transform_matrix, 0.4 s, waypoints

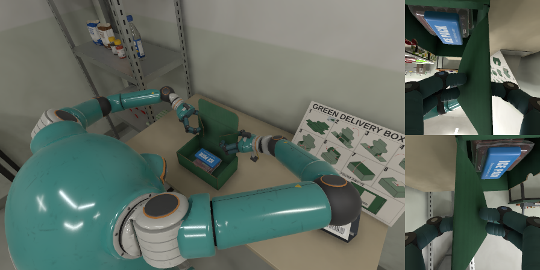R 478 -60 940, 0 91 -42, -100 -1 0, 29, tips 0 -25 129, 12 16 130, -12 25 130. L 480 63 938, -1 -90 -43, 100 -1 0, 28, tips 0 25 128, 12 -15 129, -12 -24 130. Base. Camera -22 -418 1573, 51 50 -70, 64 -76 -7
right matrix: 0.006 -1.000 -0.004 0.478 -0.421 -0.006 0.907 -0.060 -0.907 -0.004 -0.421 0.940; gripper: 0.029; thumb: 0.000 -0.025 0.129; index: 0.012 0.016 0.130; middle: -0.012 0.025 0.130
left matrix: -0.001 1.000 -0.006 0.480 0.430 -0.005 -0.903 0.063 -0.903 -0.004 -0.430 0.938; gripper: 0.028; thumb: 0.000 0.025 0.128; index: 0.012 -0.015 0.129; middle: -0.012 -0.024 0.130
base: 0.000 0.000 0.000

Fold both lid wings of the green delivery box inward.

right matrix: 0.007 -1.000 -0.004 0.484 -0.421 -0.006 0.907 -0.053 -0.907 -0.004 -0.421 0.940; gripper: 0.019; thumb: 0.000 -0.020 0.127; index: 0.012 0.011 0.128; middle: -0.012 0.021 0.128
left matrix: -0.001 1.000 -0.005 0.487 0.430 -0.005 -0.903 0.056 -0.903 -0.003 -0.430 0.938; gripper: 0.021; thumb: 0.000 0.021 0.127; index: 0.012 -0.013 0.129; middle: -0.012 -0.021 0.129
